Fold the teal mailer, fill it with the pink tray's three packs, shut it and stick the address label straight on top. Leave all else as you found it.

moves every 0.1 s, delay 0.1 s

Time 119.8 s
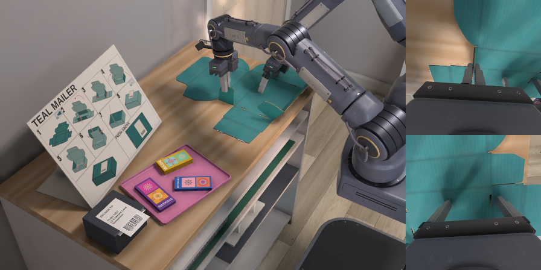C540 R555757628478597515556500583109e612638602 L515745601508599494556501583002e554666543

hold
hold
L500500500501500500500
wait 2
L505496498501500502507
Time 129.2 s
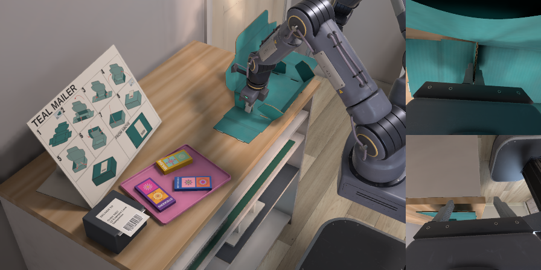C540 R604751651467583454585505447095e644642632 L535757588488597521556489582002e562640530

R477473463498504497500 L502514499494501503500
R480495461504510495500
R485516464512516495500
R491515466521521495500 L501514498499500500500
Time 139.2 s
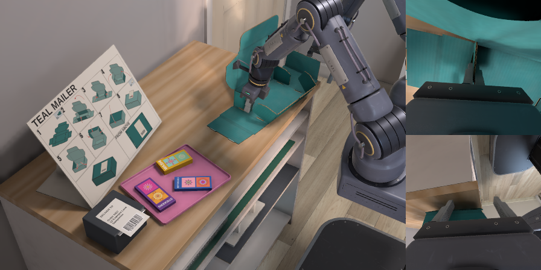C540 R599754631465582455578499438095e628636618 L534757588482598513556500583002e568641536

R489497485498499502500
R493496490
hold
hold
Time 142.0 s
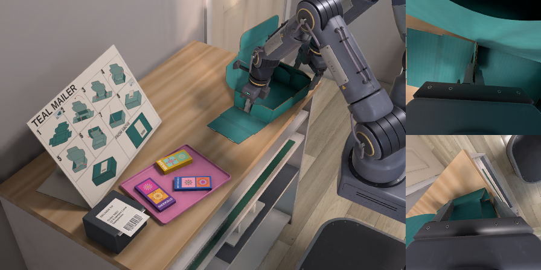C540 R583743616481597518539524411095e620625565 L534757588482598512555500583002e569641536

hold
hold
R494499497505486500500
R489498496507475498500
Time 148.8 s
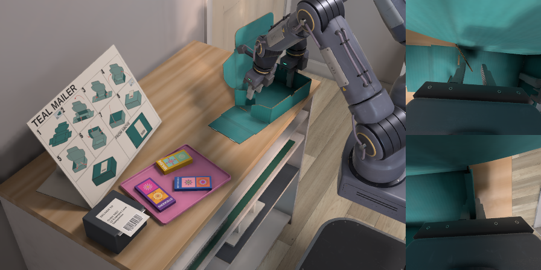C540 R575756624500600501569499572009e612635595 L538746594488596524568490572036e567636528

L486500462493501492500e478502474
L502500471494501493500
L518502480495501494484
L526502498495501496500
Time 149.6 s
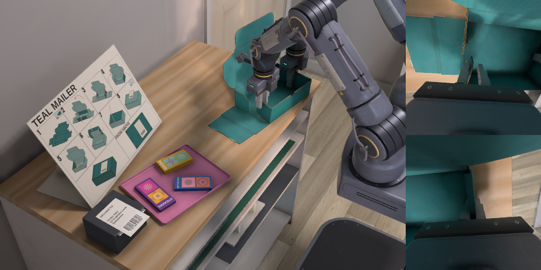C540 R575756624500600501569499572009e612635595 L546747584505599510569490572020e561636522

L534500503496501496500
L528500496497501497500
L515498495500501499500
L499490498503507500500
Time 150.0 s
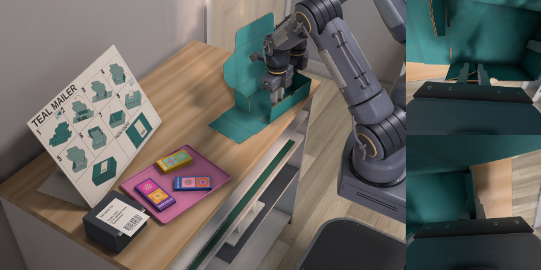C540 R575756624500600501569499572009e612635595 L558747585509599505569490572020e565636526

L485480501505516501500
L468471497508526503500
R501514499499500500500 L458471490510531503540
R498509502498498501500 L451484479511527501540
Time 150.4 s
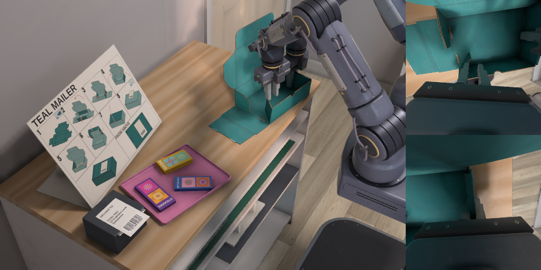C540 R575756624499600501569500573009e612635595 L550738584508599512586487549020e562633518

R495505505496495502500 L449499469511521499540
R492504507496493502500 L448507464510518499540
R492504507496493502500 L449507462510517499540
R492504506495494502500 L455509460512520500529
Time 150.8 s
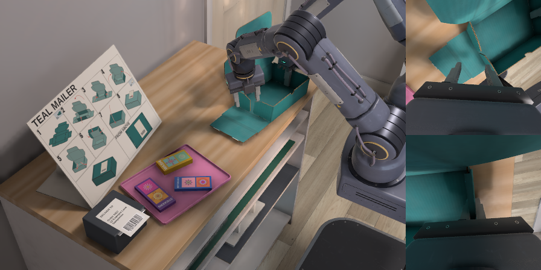C540 R573756626497600498564504577009e613635599 L529737571515596523596481519060e551637500

R493503506495494502500 L460511458513524502500
R493503506495494502500 L468513456515528504500
R493503507495494502500 L476515458517532506500
R496503504497496501500 L492525471517533508500
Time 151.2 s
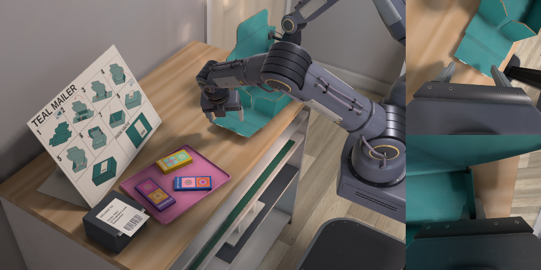C540 R569756629493599492556510582009e614637604 L513742553522591535597484480085e542646482

L506533486516531509500
L509524497511520506500
L504508499
hold
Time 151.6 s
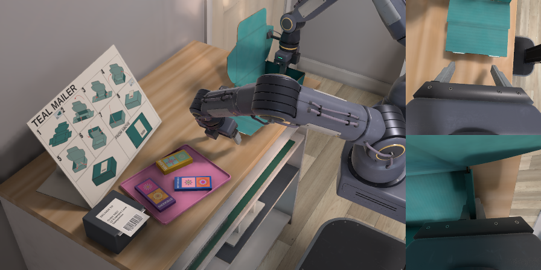C540 R568756630493599491555511583009e615638607 L514752547528585544584500445085e536657470

hold
L511506513503500498500
L521510524505500496500
R501505498501500498500 L521497524504500496500
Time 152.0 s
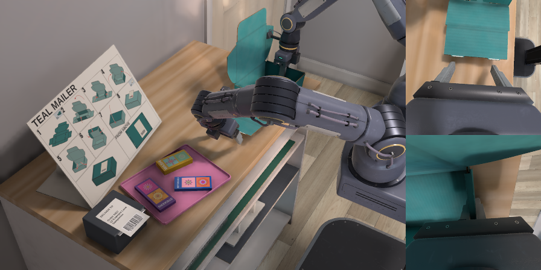C540 R568756630493599491554511583009e615638607 L516753551530584546584500445085e535658470

R502506497504500496500 L514477518
R502507494505500495500 L517463524500500500500
R502508494504500496500 L523464532498500502500
R502511494502500498500 L523486533494500504500
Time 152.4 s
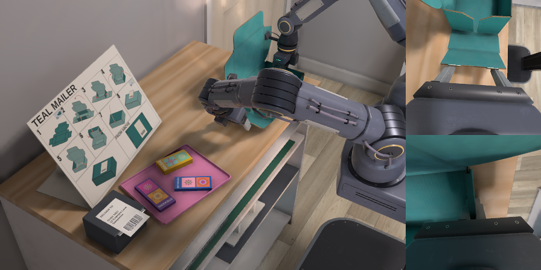C540 R568756630498600500555501584009e612638602 L523744560531582547584500445085e536656473

R502514495 L519511528490498506500
L507514520485489504500
R503515496 L497501514481479501500
L491487513478468501500
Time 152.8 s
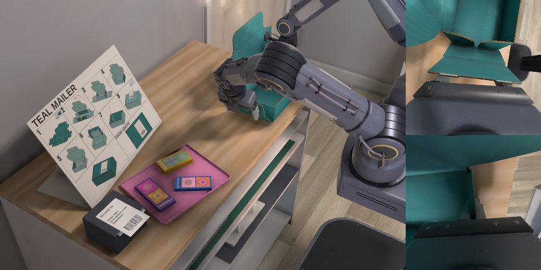C540 R568756630499600501555499584009e610638599 L528746570523591535589495454085e539649488

L491480513478464502500
L495484509486475502500
L498492504494489501500
hold
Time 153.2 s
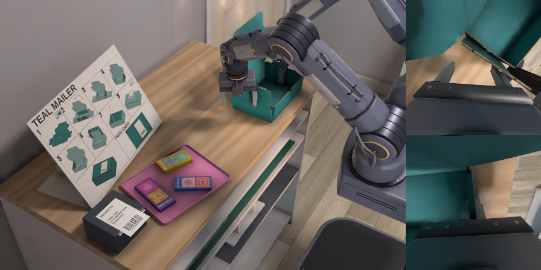C540 R568756630499600501555500584009e610638599 L525740574511598518599490493085e548641504

hold
L507491505492483502500
L515486508485466504500
L518491505485457505500
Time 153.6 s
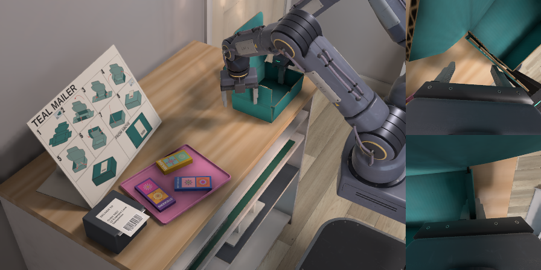C540 R568756630499600501555499583009e610638599 L527738575507599512599492510085e550639507

R503515496499499499500 L514504495489456504500
L511515492495461502500
L508522492499469501500
L504519492499477500500
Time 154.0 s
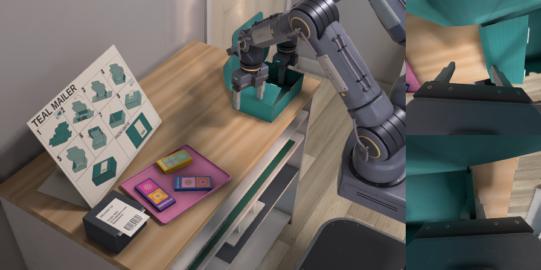C540 R568756630499600501555499583009e610639599 L533740573500600501578499562085e561634517

L502509494499484500500
L503502496498486501500
L505496499497487502500
L510498508498490501500
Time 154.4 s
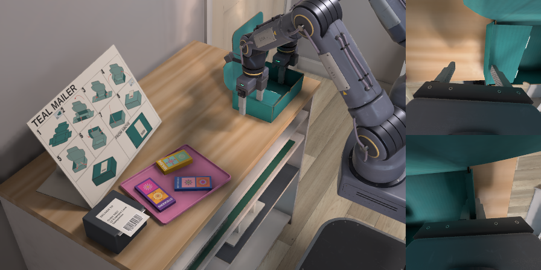C540 R568756630499600501555499583009e610638599 L535741572501600502562498578085e562633518

L513505516499493501485
L511513518497496502500
L506518517496499503470
L502521514495500503500
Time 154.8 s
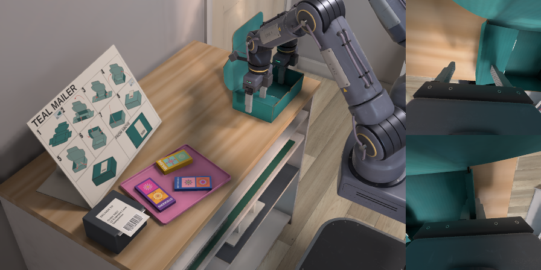C540 R568756630499600501555499583009e610638599 L539743578499600498555502584085e566634523

L501522512495500503460
L501523511495500504460
L500522509495500504460
L498515504497500502460
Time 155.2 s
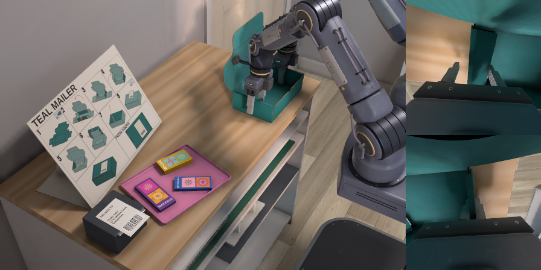C540 R568756630499600501555499583009e610638599 L539752583494600492555510583059e567640534

L496508498499500501460e495506502
L495502494500500500460
L496501495
L500502499
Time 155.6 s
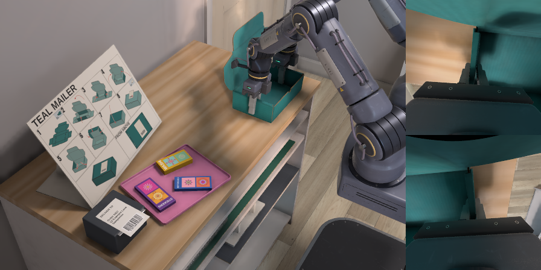C540 R568756630499600502555499583009e610638599 L538754582495600492555510583013e566643535

L499502499
hold
hold
hold
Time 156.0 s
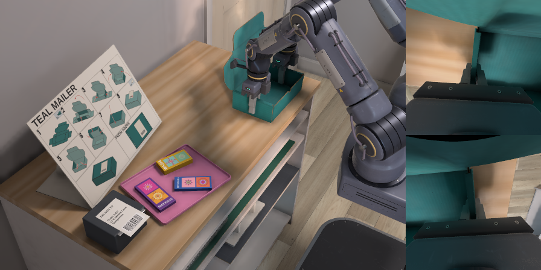C540 R568756630499600501555500583009e610638599 L538753582497600495555506583010e564642533

L500505499500500500505
L501508500504500497500
L501512499502500498500
L500517499
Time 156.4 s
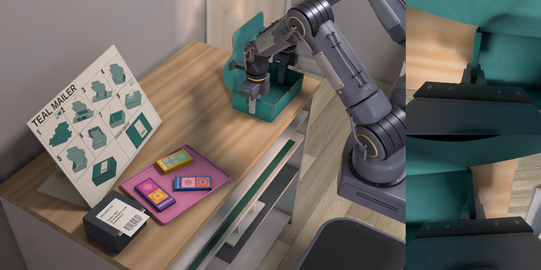C540 R568756630499600501555499583009e610638599 L538754582500600500555501583009e562642531

L500521499
L500524499
L500523499500499499500
R503514496
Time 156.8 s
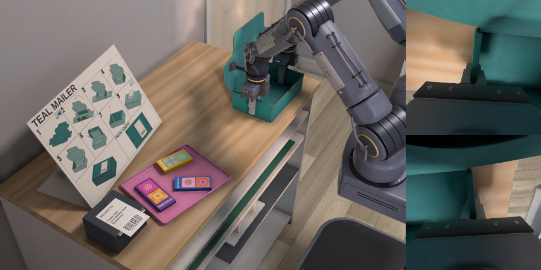C540 R568756630499600501555499583009e610639599 L538755582499600500556501583010e561642531

R503510496 L501516499
R504506496498500499515 L501510499500500499514
R504505496 L501509499
hold
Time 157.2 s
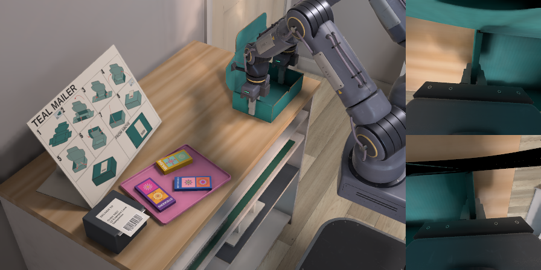C540 R568756630499600501555500583009e610638599 L538755582499600501556500583009e562642531

hold
hold
hold
hold
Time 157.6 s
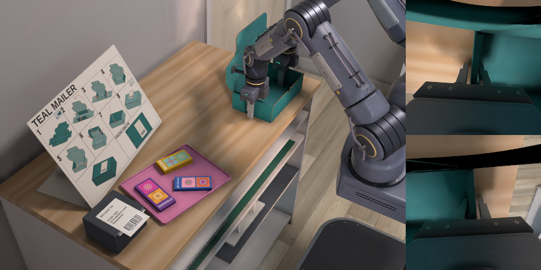C540 R569757629500600500555500583024e610639600 L538757583500600500556500583023e561643532

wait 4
L501500499
R501500499
hold
hold
R501500500
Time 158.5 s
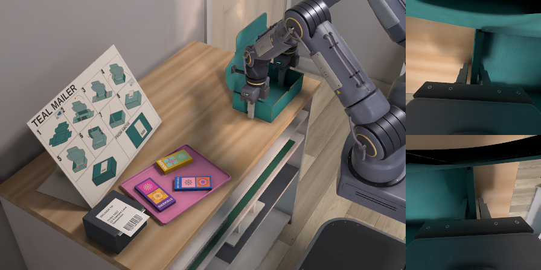C540 R569757629500600500555500583024e610639600 L538757582500600500555500583023e561643531

hold
R501489500 L500489499
R501469499 L500469499
R501453499 L501454500
R501448499 L501449500
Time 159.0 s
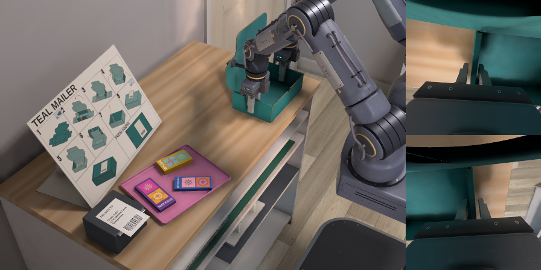C540 R569749629500600500555500583024e613635598 L538749582500600500555500583023e562640529

R502460503500501500500 L498461497
R505481508 L493481491
R507501509 L493501490
R505510506 L496509494
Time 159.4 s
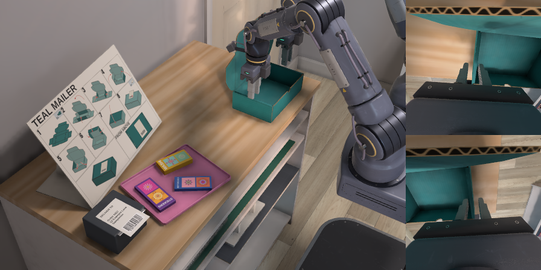C540 R570736631500600500556500583024e621629596 L536736580500600500556500583023e565633522

R502515501 L500514498
R500519499 L501519499
R500516499 L501517499
R501513500 L500513499499501500500
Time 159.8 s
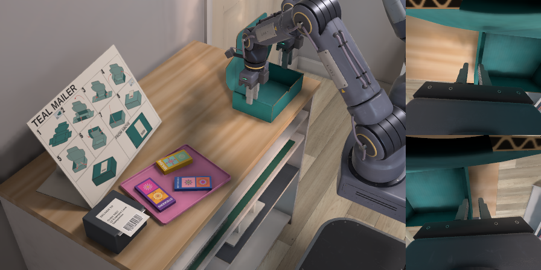C540 R571741632499600500556501583024e619630598 L536741580499600501555499583023e564635523

R501513500
hold
hold
R499491501501500499510 L498490490498500500540
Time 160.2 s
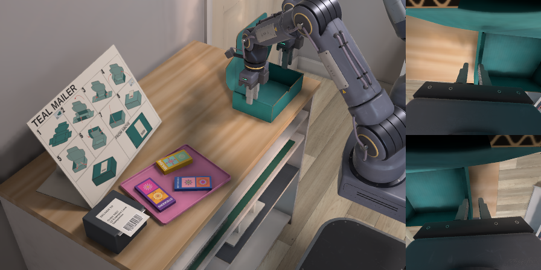C540 R571741632499600499556502583024e619631599 L536741580500600501556499583023e563635523

R498471503501499499500 L493471478
R500458509502493500500 L481473463500502501500
R505459515501486500500 L470490449500503501500
R507469523500479500500e512495509 L460504444500504500500
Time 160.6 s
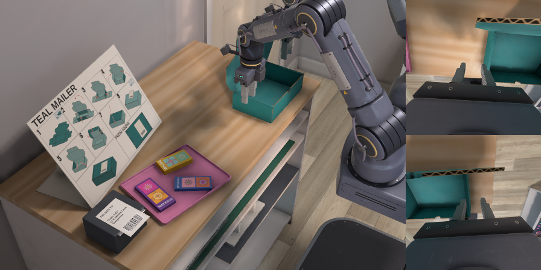C540 R571729635499600500550500586034e624628598 L530733569500600500557500582043e564631515

R508477527500475499500e509500512 L457506448500504500500
R510480530500474499500e509502515 L455506448500505500500
R510481531500473500500 L454505447499505500500
R505485528499474503500 L455505449500505500500
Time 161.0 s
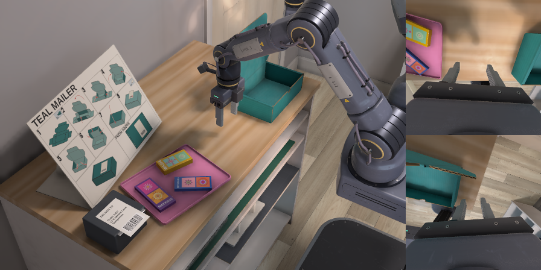C540 R574719647500600499517501599034e629627602 L512736546500600500562499578063e558631502

R500490525497475505500 L455506449500505501500
R496494523494476507500 L456506449500505501500
R494496521492476509500 L456505450500505500500
R492497521491476510500 L455505449500505500500
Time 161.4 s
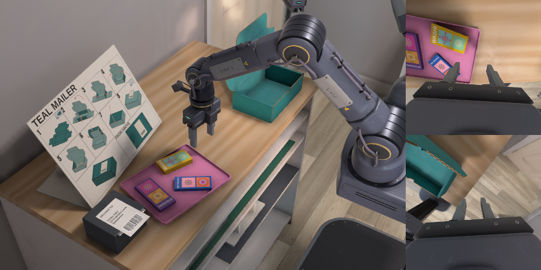C540 R573715657494599492480507598034e632630611 L493738525500600500568499573063e551636493

R492498519492479510500 L456506449499505501500
R495499513494486507500 L454506447499505501500
L456508450500505500500
L461519453
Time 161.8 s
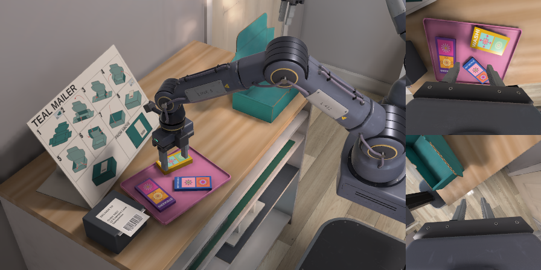C540 R570714664486597479455513589034e632637622 L473741503500600500573500568063e542645485

L469530460500502501500
L482523476
hold
L501499501
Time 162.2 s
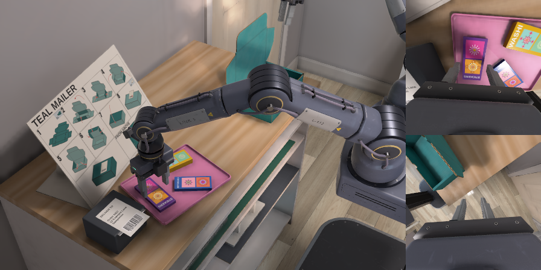C540 R570714664486597479455512589034e632638622 L462750489500600500575499566063e534659480

hold
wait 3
L501499501
hold
hold
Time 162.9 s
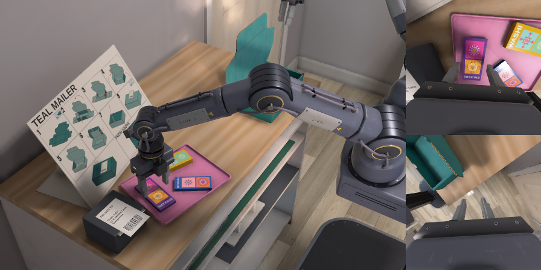C540 R570714664486597480456512589034e632638622 L462750490500600500575500566063e534659480

hold
L501510500
L501519500
L501517500
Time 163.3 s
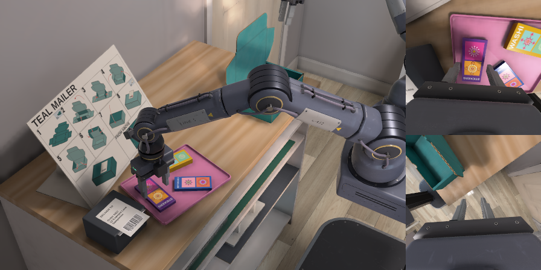C540 R570714664486597480456512589034e632638622 L462753490500600500575500566063e533659480

L501509499
hold
hold
L501499500500500500497
